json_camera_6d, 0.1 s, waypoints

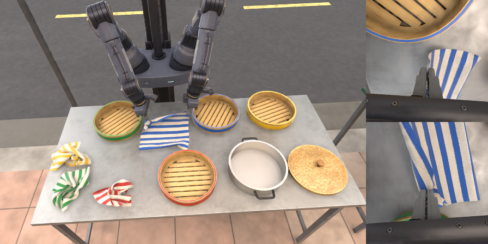R -174 -23 1273, 27 61 74, -9 78 -61, 2. L 27 -53 1281, -19 65 73, 8 75 -65, 2. Base. Camera 1796, -2 -65 -76
{"right": {"position": [-0.174, -0.023, 1.273], "rotation": [0.959, -0.095, -0.268, -0.094, 0.785, -0.612], "gripper": 0.002}, "left": {"position": [0.027, -0.053, 1.281], "rotation": [0.979, 0.067, 0.192, 0.076, 0.753, -0.653], "gripper": 0.002}, "base": [0.000, 0.000, 0.000]}

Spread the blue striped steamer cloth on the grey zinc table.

{"right": {"position": [-0.175, -0.026, 1.286], "rotation": [0.953, -0.106, -0.285, -0.094, 0.788, -0.609], "gripper": 0.000}, "left": {"position": [0.026, -0.057, 1.296], "rotation": [0.978, 0.059, 0.201, 0.088, 0.754, -0.650], "gripper": 0.000}, "base": [0.000, 0.000, 0.000]}
